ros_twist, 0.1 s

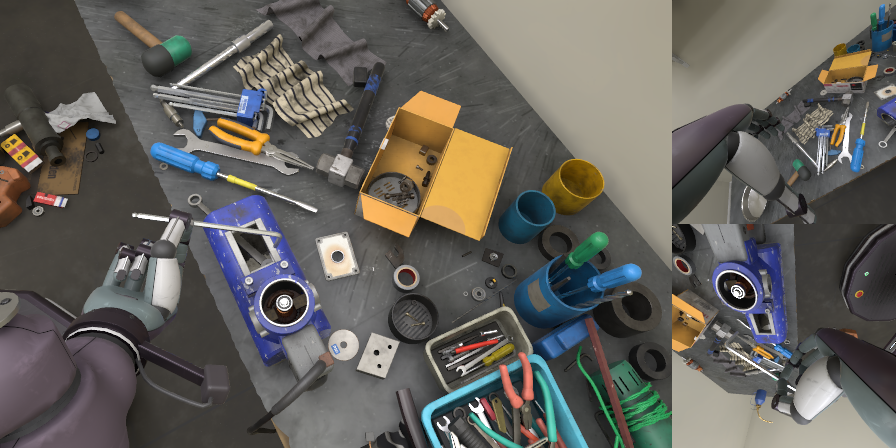R 621 -140 224, 64 77 -3, -17 11 -98, 0, tips 18 38 121, 17 52 122, 7 38 65, -10 36 58, -23 36 52. L 611 174 333, 0 0 -100, -100 0 0, 114, tips 15 24 137, 21 -109 141, 4 -109 140, -13 -110 136, -28 -111 118. Camera 622 -392 690, 26 33 -91, 87 -49 7

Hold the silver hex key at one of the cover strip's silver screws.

right_twist: {linear: {x: 0.007, y: -0.004, z: -0.076}, angular: {x: 0.00, y: 0.00, z: 0.00}}
right_gripper: {position: 0.000}
right_thumb: {thumb_x: 0.000, thumb_y: 0.000, thumb_z: 0.000}
right_index: {index_x: 0.000, index_y: 0.000, index_z: 0.000}
right_middle: {middle_x: 0.000, middle_y: 0.000, middle_z: 0.000}
right_ring: {ring_x: 0.000, ring_y: 0.000, ring_z: 0.000}
right_little: {little_x: 0.000, little_y: 0.000, little_z: 0.000}
left_twist: {linear: {x: 0.000, y: 0.000, z: 0.000}, angular: {x: 0.00, y: 0.00, z: 0.00}}
left_gripper: {position: 0.114}
left_thumb: {thumb_x: 0.000, thumb_y: 0.000, thumb_z: 0.000}
left_index: {index_x: 0.000, index_y: 0.000, index_z: 0.000}
left_middle: {middle_x: 0.000, middle_y: 0.000, middle_z: 0.000}
left_ring: {ring_x: 0.000, ring_y: 0.000, ring_z: 0.000}
left_little: {little_x: 0.000, little_y: 0.000, little_z: 0.000}
